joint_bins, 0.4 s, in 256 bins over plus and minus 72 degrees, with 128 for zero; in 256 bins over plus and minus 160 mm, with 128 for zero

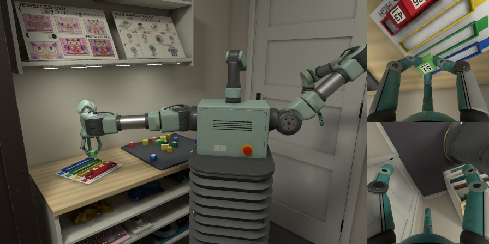R joints -8 133 10 121 -75 81 98, 347 -362 238, 0 0 -100, 0 100 0, 142, tips 0 -82 147, 71 41 147, -71 41 147. L joints 96 113 -91 80 -132 116 91, 145 740 81, 0 -1 -100, -95 30 0, 28, tips 0 21 146, 20 -11 146, -19 -11 146. Torso joints 289. Base. Camera -1050 -6 584, 95 19 -25, 20 -98 -1

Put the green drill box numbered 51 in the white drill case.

128 128 128 128 128 128 128 255 128 128 128 128 128 128 128 128 128 128 128 128 127 128 128 128 24 128 128 128 128 128 128 128 128 128 128 128 128 128
